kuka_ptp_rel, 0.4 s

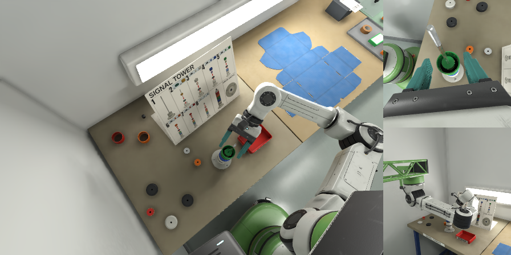R joints 95 78 -95 115 -58 85 -84, 604 -88 178, -15 69 -71, 98 21 0, 64. Torso joints 354. Base. Camera 602 138 860, 22 -25 -94, -70 -72 2

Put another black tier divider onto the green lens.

PTP_REL {A1 -4.54, A2 6.61, A3 7.32, A4 1.45, A5 9.04, A6 3.46, A7 1.96}
SET_torso({t1 1.0})
